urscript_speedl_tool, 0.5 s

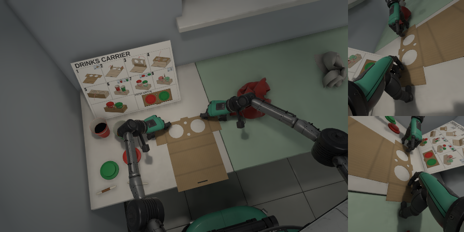R 126 1036 459, -7 100 0, -99 -7 11, 32, tips 14 14 108, 16 79 108, 6 43 74, -10 40 66, -21 39 60. L -120 1036 398, 5 100 3, -84 6 -54, 32, tips 14 -14 108, 16 -78 108, 6 -44 74, -10 -40 66, -22 -39 60. Base. Camera 1035, -5 90 42, 100 5 0

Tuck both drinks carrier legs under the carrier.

speedl(in_tool([0.002, 0.013, -0.034, 0.00, 0.00, 0.07]), a=5) # right
rq_move(177) # right
set_thumb([0.004, 0.002, -0.001]) # right
set_index([0.000, 0.000, 0.000]) # right
set_middle([0.000, 0.000, 0.000]) # right
set_ring([0.000, 0.000, 0.000]) # right
set_little([0.000, 0.000, 0.000]) # right
speedl(in_tool([0.002, -0.013, -0.034, 0.00, 0.00, -0.08]), a=5) # left
rq_move(178) # left
set_thumb([0.003, -0.004, -0.001]) # left
set_index([0.000, 0.000, 0.000]) # left
set_middle([0.000, 0.000, 0.000]) # left
set_ring([0.000, 0.000, 0.000]) # left
set_little([0.000, 0.000, 0.000]) # left
set_base([0.000, 0.000, 0.000])
